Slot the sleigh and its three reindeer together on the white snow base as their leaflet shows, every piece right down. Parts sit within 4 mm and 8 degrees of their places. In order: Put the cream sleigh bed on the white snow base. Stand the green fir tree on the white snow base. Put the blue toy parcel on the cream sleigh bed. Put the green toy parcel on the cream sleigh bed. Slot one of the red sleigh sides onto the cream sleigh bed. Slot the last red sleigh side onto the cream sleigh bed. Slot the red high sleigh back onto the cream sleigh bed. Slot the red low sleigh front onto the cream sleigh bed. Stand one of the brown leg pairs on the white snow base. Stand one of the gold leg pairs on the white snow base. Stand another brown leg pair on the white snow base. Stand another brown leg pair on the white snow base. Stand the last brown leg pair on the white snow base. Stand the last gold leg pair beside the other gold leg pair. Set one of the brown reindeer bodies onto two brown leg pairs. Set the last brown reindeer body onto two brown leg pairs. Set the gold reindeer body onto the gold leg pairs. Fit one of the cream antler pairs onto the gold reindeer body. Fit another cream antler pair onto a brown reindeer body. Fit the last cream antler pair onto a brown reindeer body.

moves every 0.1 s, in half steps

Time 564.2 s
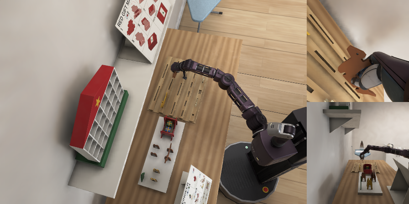C565 R505923500508597525405500531002t512531604i517546606m504545604r490558603l477559592e584887455

hold
B500501500
B502506499
B507517499
B513532499
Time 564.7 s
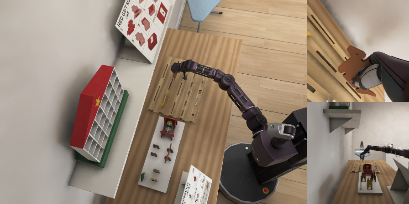C565 R505924499508597524405500531002t512531604i517546606m504545604r490558603l477559592e584887452

B517544499
B520552499
B521553499
B520550499
B516540499
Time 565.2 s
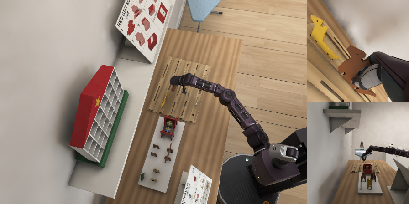C565 R503923470508597525405500532002t512531604i517546606m504545604r490558603l477559592e582887425

B510526499
B504512499
B502501500
B504496500
B506496500
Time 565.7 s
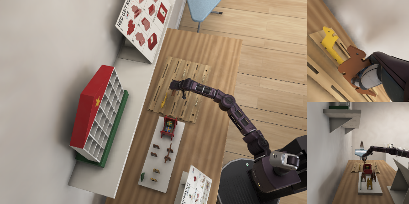C565 R502923465508597524405500532002t512531604i517546606m504545604r490558603l477559592e580887418

B505497500
hold
B501499500
hold
B502499500
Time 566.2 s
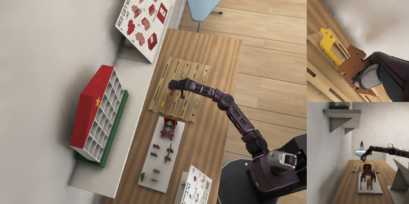C565 R500923465508597524405500532002t512531604i517546606m504545604r490558603l477559592e579887419

B502499500
B503498500
B503498500
B504498500
B504498500
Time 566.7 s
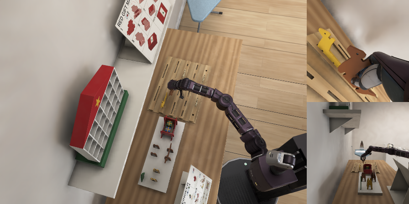C565 R498923465508597524405500532002t512531604i517546606m504545604r490558603l477559592e577887419

B505497500
B505497500
B505497500
B504498500
B504498500
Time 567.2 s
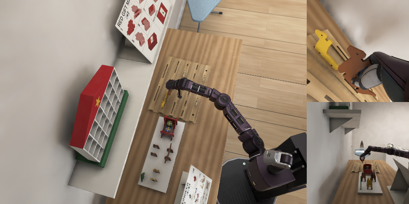C565 R495923466509597524405500532002t512531604i517546606m504545604r490558603l477559592e574887420

B504498500
B504497500
B503498500
B503498500
hold
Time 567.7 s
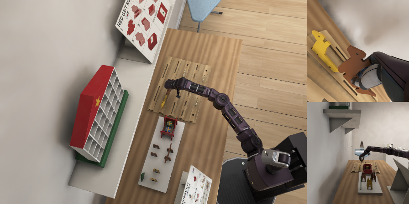C565 R493923466509597524405500532002t512531604i517546606m504545604r490558603l477559592e572887421

B502499500
hold
hold
hold
R499482485
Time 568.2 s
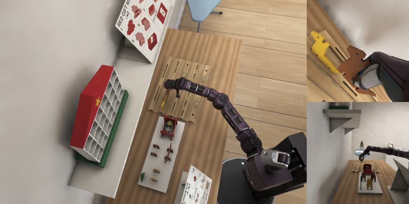C565 R493923466508597524405500532002t512531604i517546606m504545604r490558603l477559592e572887421

R495468470
R487464441
R481468418
R475472394500498500500
R473478384
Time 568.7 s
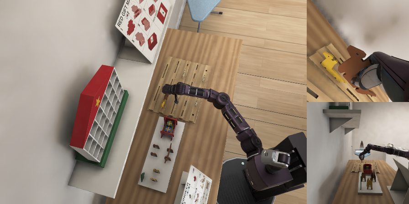C565 R489916451508597525405500532002t512531604i517546606m504545604r490558603l477559592e572885421

R471484379
R470486375
R471488377500498500500e465472474
R471488377
R471486377
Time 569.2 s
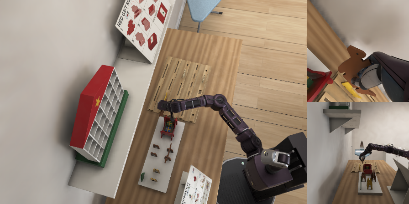C565 R481912420508596525405500531002t512531604i517546606m504545604r490558603l477559592e565880416

R471488379497498499500
R471488377e453462447
R471488379e452458438
R471486377500498500500e453454430
R471490379e453462423
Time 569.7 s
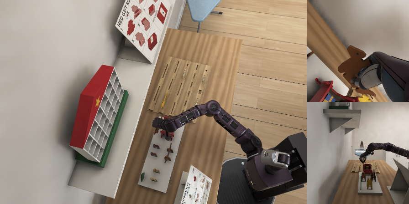C565 R473910389508597525404501529002t512531604i517546606m504545604r490558603l477559592e553871401

R471494379e454472419
R473502382e457480416
R474518392501498502500e462488418
R480532409e469500431
R488542443
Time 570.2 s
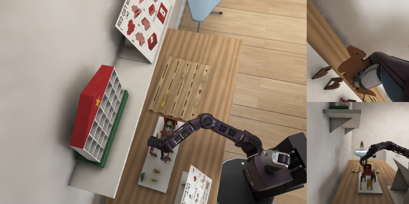C565 R466913361508596525404500529002t512531604i517546606m504545604r490558603l477559592e543866380

R495542474
R502528493
hold
hold
hold
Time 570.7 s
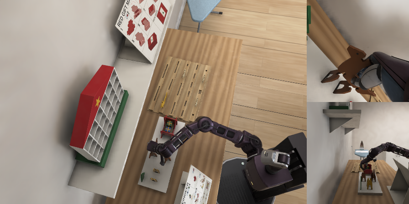C565 R465919357507596525404500528002t512531604i517546606m504545604r490558603l477559592e541868378

hold
hold
hold
R503498501
hold
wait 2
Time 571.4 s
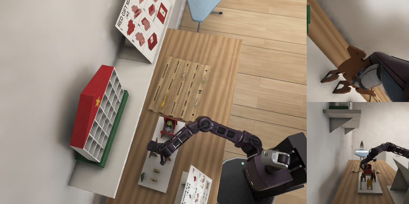C565 R465919358507597525404500528002t512531604i517546606m504545604r490558603l477559592e541868378

R501508504496496506500
R503520508493492509500
R504530505495494508500
R504528501
R503518497
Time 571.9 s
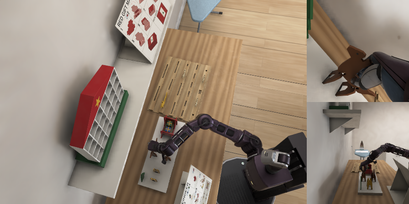C565 R465924359502597522403496525002t512531604i517546606m504545604r490558603l477559592e542871383

hold
hold
hold
R502498499
R499500498499500498500
hold
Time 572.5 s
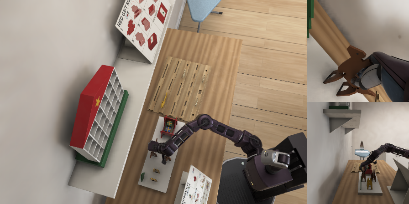C565 R465925359502598522403497525002t512531604i517546606m504545604r490558603l477559592e542872383

R501500497
R504502499
R504506499
R502508499
R502506499
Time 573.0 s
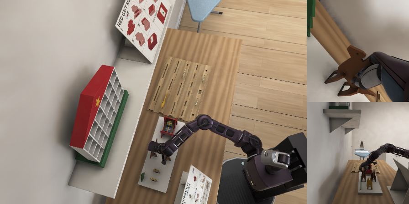C565 R465927359503598522403497525002t512531604i517546606m504545604r490558603l477559592e541872383

R502506499
R504506499
R502508499
R502508499
R502508499
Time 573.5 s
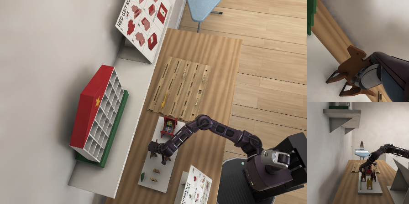C565 R465929359503598522403497525002t512531604i517546606m504545604r490558603l477559592e541873383

R504506499
R504504499
hold
R501500497
hold
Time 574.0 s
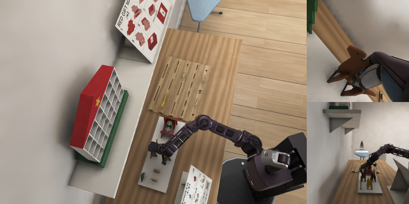C565 R465930359503598522403497525002t512531604i517546606m504545604r490558603l477559592e541874383

hold
Rt498494500i500507500m500506500
Rt497486499i499508500m501508499
R502498499t497482498i498508500m501508499
Rt498490499i500509500m500510500
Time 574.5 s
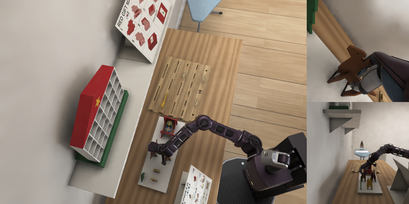C565 R465930359503598522403497525020t510520603i516553605m505552603r490558603l477559592e541874383

Rt500500501i501505500m499505501
Rt500506501i502502500m499502502
hold
hold
hold
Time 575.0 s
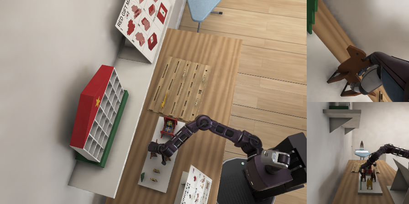C565 R465930359503598522403497525022t509522604i518557605m504557605r490558603l477559592e541874383

hold
R504484499t503500501
R503468503e507482502
R507458521498500501500e515478518
R511460547
R518468585494502500500
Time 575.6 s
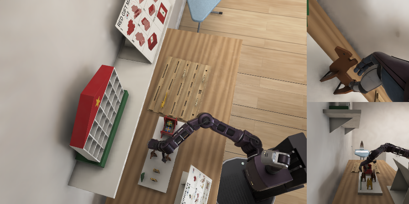C565 R466923363502598521403497525022t512522605i518557605m504557605r490558603l477559592e543871386

R523476613492502501500
R528482630492504501500
R528486630492502501500
R528486632492502501500
R527486635492504501500
